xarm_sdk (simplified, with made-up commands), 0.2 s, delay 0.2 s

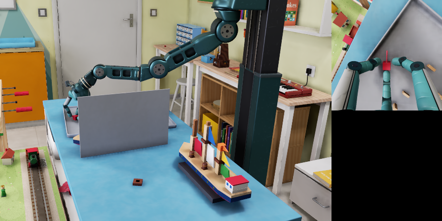R 753 -74 30, 22 -17 -96, -96 -23 -18, 32, tips 0 -24 152, 21 12 153, -21 12 152. Base. Camera 690 1544 624, -21 -92 -34, -98 21 3
arm.set_servo_cartesian([753.4, -73.9, 30.1, -169.7, -12.0, -78.6])
arm.set_gripper_position(182)
arm.move_thumb(0.0, -24.1, 152.5)
arm.move_index(20.6, 11.9, 152.6)
arm.move_middle(-21.1, 12.2, 152.3)
base.move(0.0, 0.0, 0.0)

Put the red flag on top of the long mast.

arm.set_servo_cartesian([753.4, -74.0, 23.9, -169.6, -12.1, -78.6])
arm.set_gripper_position(184)
arm.move_thumb(0.0, -23.5, 152.3)
arm.move_index(21.0, 11.9, 152.7)
arm.move_middle(-21.5, 11.8, 152.3)
